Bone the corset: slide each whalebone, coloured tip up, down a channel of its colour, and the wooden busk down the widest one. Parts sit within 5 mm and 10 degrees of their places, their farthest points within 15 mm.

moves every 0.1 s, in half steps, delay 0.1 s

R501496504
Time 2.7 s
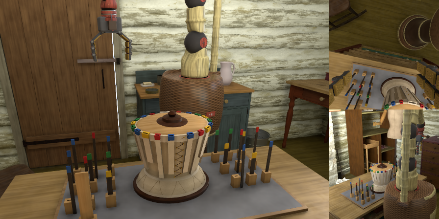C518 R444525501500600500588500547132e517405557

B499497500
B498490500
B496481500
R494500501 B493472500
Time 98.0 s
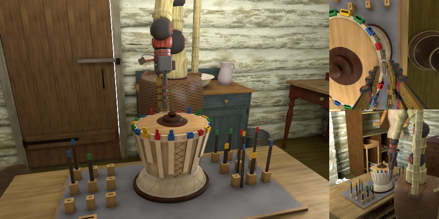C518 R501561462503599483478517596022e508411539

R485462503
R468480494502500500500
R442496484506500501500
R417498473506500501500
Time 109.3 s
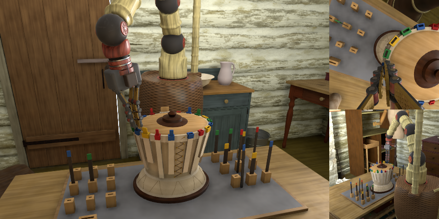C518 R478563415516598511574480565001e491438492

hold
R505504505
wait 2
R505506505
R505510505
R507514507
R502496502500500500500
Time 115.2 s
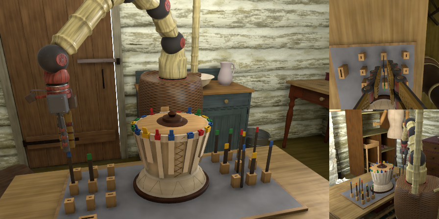C518 R420585416500600500478500597013e465455490

R502504502
R501498504
hold
hold
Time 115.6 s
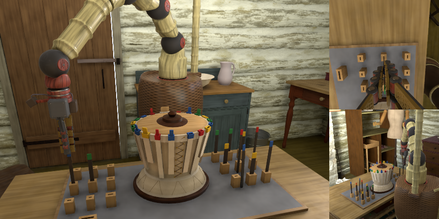C518 R420587416499600500478500597002e465456490

hold
R502496502
R502492502
R502478502
R499460504
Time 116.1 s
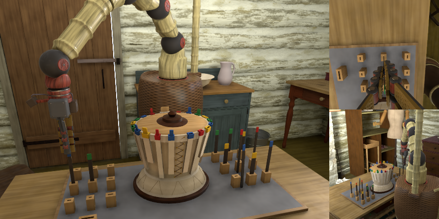C518 R420587416499600500478500597001e465456490

R499444504
R501434504
R506418501
R513404498
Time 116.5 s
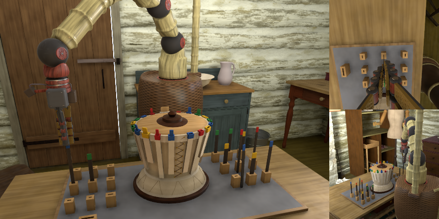C518 R420577416499600500478500597001e467450492

R525396498502496500500
R537394498504496501500
R548394494506496501500
R556398494506494501500
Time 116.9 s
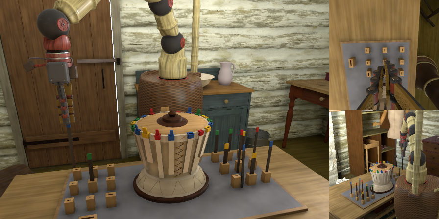C518 R425557416499600500476499597001e472440497

R566406493506494501500
R576414493504496501500
R584424495504496501500
R588428495504494501500
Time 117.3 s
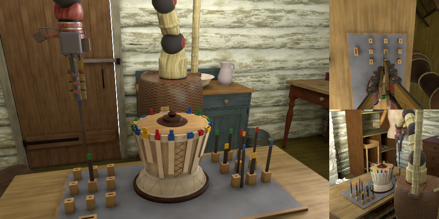C518 R438538414497600504473496596001e481431500

R590432494504494501500
R592432494504496501500
R594438494506496501500
R599440493506496501500
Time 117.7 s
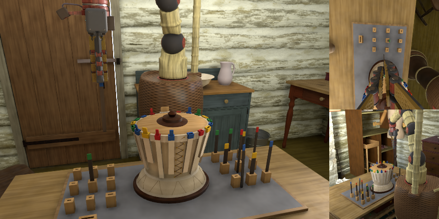C518 R459523411495600506469492595001e494423504

R603454494504494501500
R607468492504494501500
R611482495504496501500
R613490493504496499500
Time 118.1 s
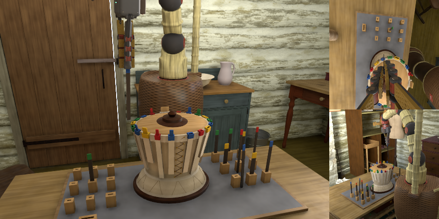C518 R478515410494599509466489593001e501422504

R611496493504496499500
R611496493504496501500
R611496495504496501500
R610498497504496501500
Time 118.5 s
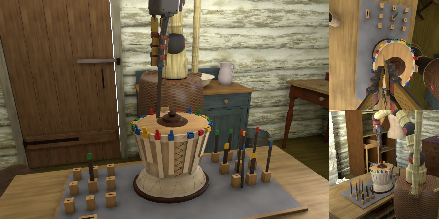C518 R504514407492599513463485592001e513423501

R596504499502496498500
R575512499502496498500
R542522505
R515526507
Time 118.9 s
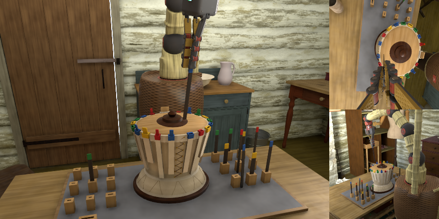C518 R521516406492599514461483590001e519425499

R501516506
R499504506
hold
hold
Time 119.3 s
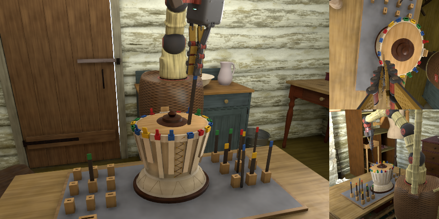C518 R523520406492599515461483590001e519425498

hold
hold
R502498502
R502500498500500502500
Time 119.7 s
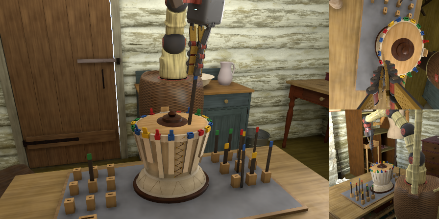C518 R523520406492599515461483590001e520425498

R503502496
R505504497
R505504497
R505504497
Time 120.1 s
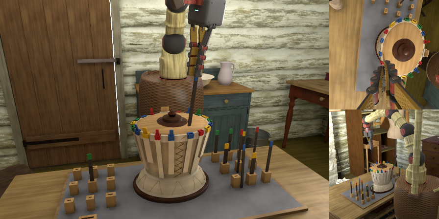C518 R524521405491599515461483590001e520427497

R505502495
R505504495498500502500
R505504495
R505504497
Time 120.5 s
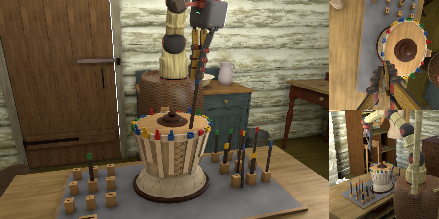C518 R524522403491599514461483590001e521428495

R505504497
R504506499
R502506500500500502500
R502506502
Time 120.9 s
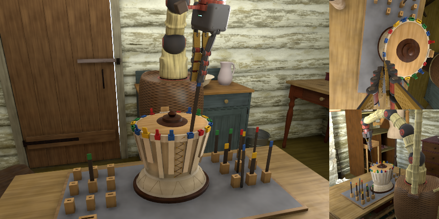C518 R525524402491599514461483590001e521429494

R501506504
R501508506
R499506506
R499506506
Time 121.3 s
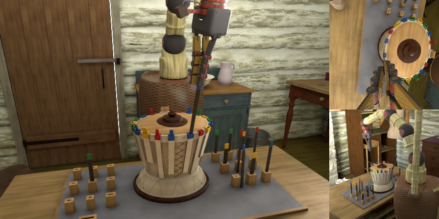C518 R525526402490598514461483590001e521430493

R499508504
hold
R501502504
hold
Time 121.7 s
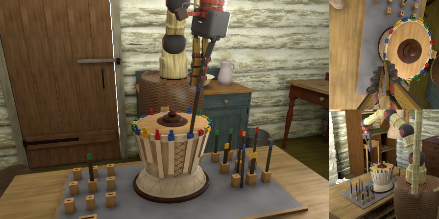C518 R525527402490598514461483590001e521430493

hold
R499514508
R496532510
R496556513
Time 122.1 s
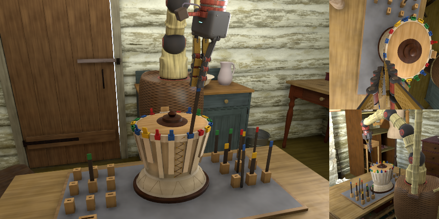C518 R525528402490599514461483591001e521430493

R493574515
R493586519
R493588519
R493588519
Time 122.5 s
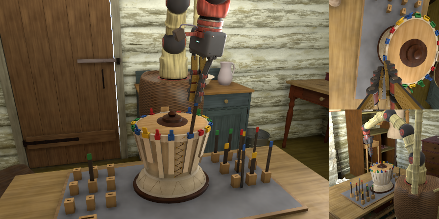C518 R524541404490598514461483590001e521433491

R493586519
R493578519
R495564515
R498542512
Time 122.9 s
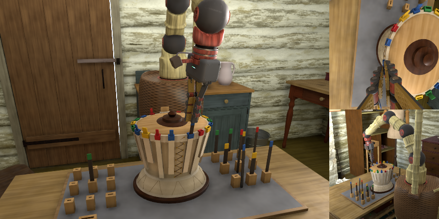C518 R522556406490599514461483590002e521438489

R500524510
R501512508
R501510508
R501508506
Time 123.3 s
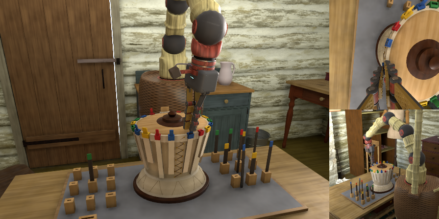C518 R522562407490598514461483590001e521440487

R501508506
hold
hold
hold
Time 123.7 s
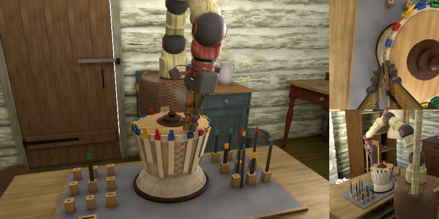C518 R522563407490598514461483590001e521440487

R501506506
R501510506
R501512508
R501496504
hold
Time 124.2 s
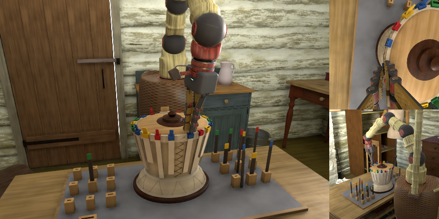C518 R522563407490599514461483591001e521440487

hold
hold
hold
hold
